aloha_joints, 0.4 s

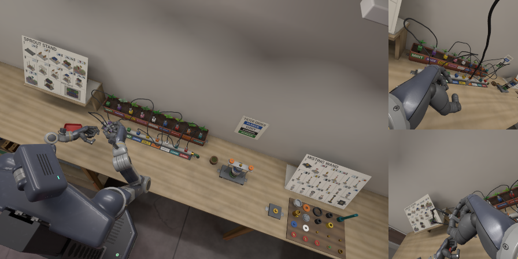R joints 8 44 -18 137 33 -97 89, 415 -15 444, 25 92 -31, 97 -26 0, 2, tips 18 34 106, 18 57 108, 6 46 62, -10 44 56, -22 42 50. L joints 28 1 -8 113 62 -78 18, 442 110 190, 5 -91 -40, -100 -8 4, 17, tips 17 -24 106, 17 -70 108, 6 -43 74, -10 -40 66, -22 -39 60. Torso joints 568. Base. Camera -71 -465 1471, 53 4 -85, 31 -94 15
[0.486, 0.013, -0.137, 1.970, 1.075, -1.369, 0.313, 0.18, 0.017, -0.024, 0.106, 0.017, -0.070, 0.108, 0.006, -0.043, 0.074, -0.010, -0.040, 0.066, -0.022, -0.039, 0.060, 0.137, 0.771, -0.315, 2.384, 0.578, -1.687, 1.556, 0.02, 0.018, 0.034, 0.106, 0.018, 0.057, 0.108, 0.006, 0.046, 0.062, -0.010, 0.044, 0.056, -0.022, 0.042, 0.050, 0.568, 0.000, 0.000, 0.000]

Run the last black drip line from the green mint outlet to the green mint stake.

[0.342, 0.080, -0.252, 1.758, 1.172, -1.107, 0.297, 0.18, 0.017, -0.024, 0.107, 0.016, -0.070, 0.108, 0.006, -0.043, 0.075, -0.010, -0.040, 0.065, -0.021, -0.039, 0.059, 0.137, 0.771, -0.314, 2.386, 0.578, -1.688, 1.557, 0.00, 0.020, 0.045, 0.101, 0.021, 0.044, 0.099, 0.006, 0.046, 0.062, -0.010, 0.044, 0.056, -0.022, 0.042, 0.050, 0.568, 0.000, 0.000, 0.000]
